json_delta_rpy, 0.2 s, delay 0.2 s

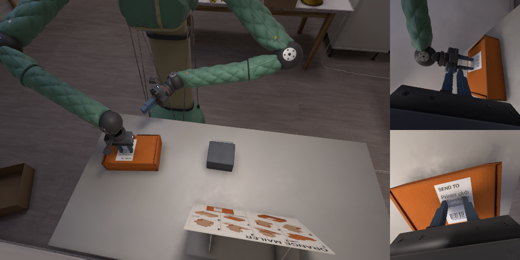R 744 -23 89, 0 0 -100, 11 -99 0, 36. L 591 45 199, 82 -55 -14, -11 7 -99, 10. Base. Camera 1189 375 959, -56 -10 -82, -13 99 -3

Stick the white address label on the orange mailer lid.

{"right": {"position": {"x": -10.5, "y": -0.4, "z": 7.3}}}
